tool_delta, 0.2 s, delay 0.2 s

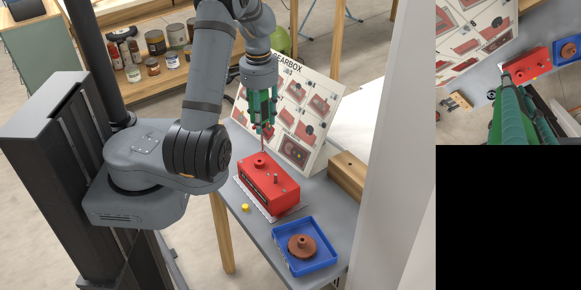R 48 669 879, -1 100 -2, 69 -1 -73, 48. Base. Camera 1722, -7 64 76, 99 11 0

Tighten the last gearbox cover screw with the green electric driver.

R499500507500500500490 B500500500
